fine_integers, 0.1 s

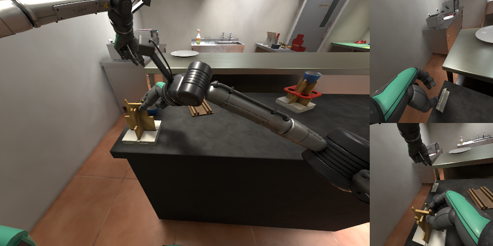R 444 192 1124, -7 76 -65, 100 9 -1, 1, tips 15 39 124, 24 54 126, 7 55 125, -10 42 56, -22 42 51. L 681 288 1196, 24 -21 -95, -61 -79 2, 26, tips 15 -26 124, 24 -67 126, 6 -68 125, -10 -40 66, -22 -39 59. Base. Head 8 34. Camera 131 12 1332, 76 12 -64, 14 -99 -1
44401,19204,112432,-16227,-17609,-7436,63,1526,3881,12367,2397,5420,12579,680,5467,12500,-1036,4242,5585,-2202,4199,5093,68085,28819,119574,28292,-9538,4426,2613,1480,-2633,12420,2403,-6736,12559,610,-6756,12522,-980,-4012,6584,-2159,-3950,5911,0,0,0,1395,5935

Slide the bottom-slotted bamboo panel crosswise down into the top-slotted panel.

44428,19301,112183,-16370,-17611,-7418,0,1730,5782,11570,2128,4315,12149,529,4586,12017,-1073,4274,5550,-2140,4135,5067,68094,28846,119564,28291,-9537,4426,2603,1494,-2591,12423,2401,-6742,12557,608,-6762,12519,-983,-4003,6583,-2131,-3945,5854,-3,-6,1,1391,5935
